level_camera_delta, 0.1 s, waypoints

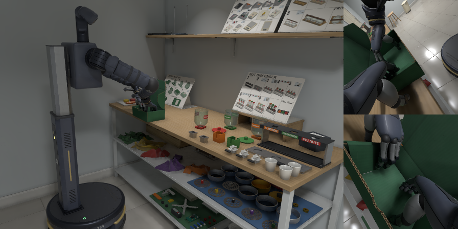R -163 558 1990, 0 100 1, 48 -1 88, 73, tips 14 3 124, 20 89 126, 4 92 125, -12 92 122, -28 94 108. L -252 543 2115, 0 100 0, -58 0 82, 56, tips 15 -17 124, 21 -88 125, 4 -88 125, -12 -85 121, -27 -90 109. Base. Camera 1354, 1 26 97, 100 -2 0

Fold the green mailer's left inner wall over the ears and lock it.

R500516495499501501499t501500500i500502500m499498500r500500500l500500500 L501501504500499500496t500497500i500500500m501501500r500501500l500499500 B500500500
